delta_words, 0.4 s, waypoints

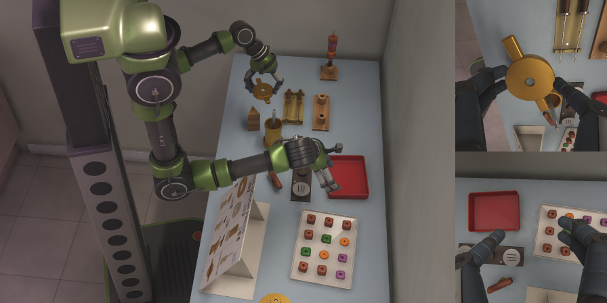R 259 1464 1134, 50 87 1, 1 0 -100, 74, tips 0 -46 145, 12 45 147, -12 45 146. L 72 1483 1529, 0 100 -1, 97 -1 -26, 61, tips 0 38 145, 12 -39 147, -12 -40 147. Base. Camera 2409, -3 76 64, 100 3 0

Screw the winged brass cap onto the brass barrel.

R right 0 open 1t500500500i500500500 L right 29 up 45 near 98 tipaway 1 close 15t500465489i500531493m500530493
